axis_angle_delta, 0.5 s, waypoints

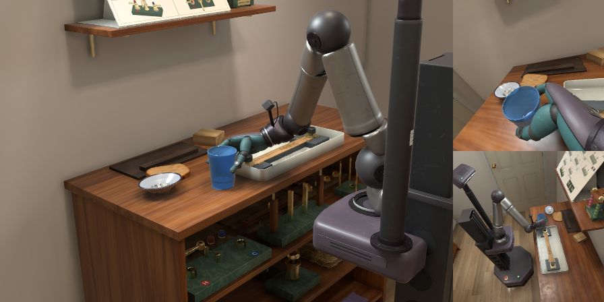R 458 136 63, 2 82 -57, 100 -2 0, 69, tips 15 9 125, 23 94 127, 6 91 125, -10 40 60, -21 39 54. Base. Camera -575 1205 642, 65 -68 -34, -73 -68 -3

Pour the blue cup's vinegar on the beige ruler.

position: 0.0 0.0 0.0; gripper: 5.1; thumb: 0.1 1.1 -0.1; index: 0.1 -0.7 -0.1; middle: 0.0 -0.8 -0.1; ring: 0.0 0.1 -0.2; little: 0.0 0.2 -0.3
